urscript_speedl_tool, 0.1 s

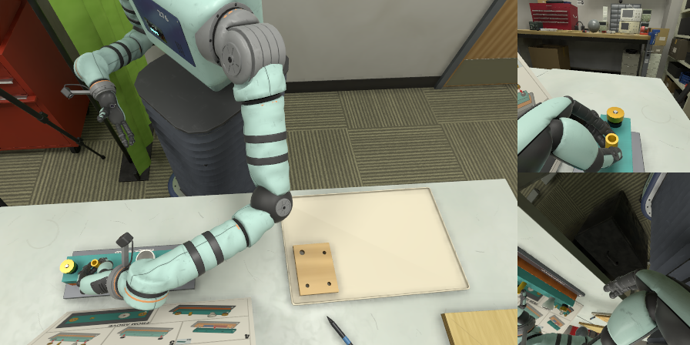R -353 659 493, 32 -25 -91, 40 91 -10, 81, tips 13 -10 103, 18 89 104, 3 90 105. L -335 703 163, -40 69 60, 82 -2 57, 9, tips 14 -28 104, 18 -49 105, 4 -49 105. Base. Camera 792, 3 87 50, 100 -3 0

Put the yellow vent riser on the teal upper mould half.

speedl(in_tool([0.000, 0.000, 0.000, 0.00, 0.00, 0.00]), a=5) # right
rq_move(0) # right
set_thumb([0.000, 0.000, 0.000]) # right
set_index([0.000, 0.000, 0.000]) # right
set_middle([0.000, 0.000, 0.000]) # right
speedl(in_tool([0.000, 0.000, 0.000, 0.00, 0.00, 0.00]), a=5) # left
rq_move(255) # left
set_thumb([-0.020, 0.050, 0.010]) # left
set_index([0.010, -0.030, 0.010]) # left
set_middle([0.000, -0.010, 0.000]) # left
set_base([0.000, 0.000, 0.00])
